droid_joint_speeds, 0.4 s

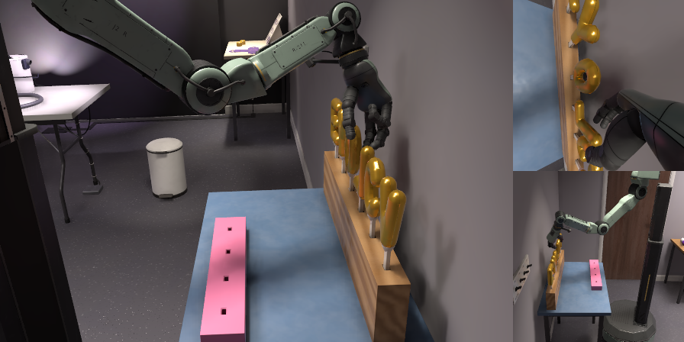R joints -39 42 72 -24 -104 -31, 632 311 322, 1 -70 -71, 60 57 -56, 47, tips 19 23 148, 30 89 150, 8 90 150, -13 48 79. Torso joints 775. Base. Camera 701 -693 670, -27 88 -39, 96 28 -4

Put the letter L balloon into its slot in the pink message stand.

[-0.19, 0.13, -0.48, -0.73, 0.15, 1.08, 0.59, 0.000, 0.000, 0.000, 0.000, 0.000, 0.000, 0.000, 0.000, 0.000, 0.000, 0.000, 0.000, 0.000, 0.000, 0.000, 0.000]
